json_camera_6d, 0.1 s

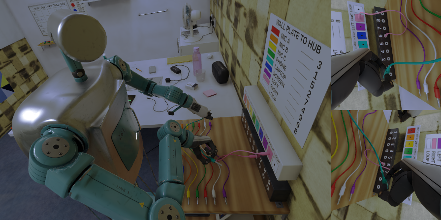R 184 197 737, 54 84 2, 70 -46 55, 2, tips 18 34 106, 19 58 108, 7 45 63. L 209 28 968, 52 23 82, -73 -39 57, 2, tips 18 -34 106, 18 -58 108, 7 -45 63. Base. Camera 778, -15 -78 -60
{"right": {"position": [0.184, 0.197, 0.737], "rotation": [-0.473, 0.280, 0.835, 0.699, -0.458, 0.550], "gripper": 0.002, "thumb": [0.018, 0.034, 0.106], "index": [0.019, 0.058, 0.108], "middle": [0.007, 0.045, 0.063]}, "left": {"position": [0.209, 0.028, 0.968], "rotation": [-0.446, 0.894, 0.036, -0.728, -0.386, 0.567], "gripper": 0.002, "thumb": [0.018, -0.034, 0.106], "index": [0.018, -0.058, 0.108], "middle": [0.007, -0.045, 0.063]}, "base": [0.000, 0.000, 0.000]}

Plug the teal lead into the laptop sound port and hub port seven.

{"right": {"position": [0.197, 0.168, 0.734], "rotation": [-0.587, 0.391, 0.709, 0.501, -0.512, 0.697], "gripper": 0.000, "thumb": [0.019, 0.043, 0.102], "index": [0.020, 0.049, 0.103], "middle": [0.007, 0.045, 0.063]}, "left": {"position": [0.219, 0.014, 0.919], "rotation": [-0.542, 0.830, 0.135, -0.587, -0.488, 0.647], "gripper": 0.000, "thumb": [0.019, -0.043, 0.102], "index": [0.020, -0.050, 0.104], "middle": [0.007, -0.044, 0.064]}, "base": [0.000, 0.000, 0.000]}
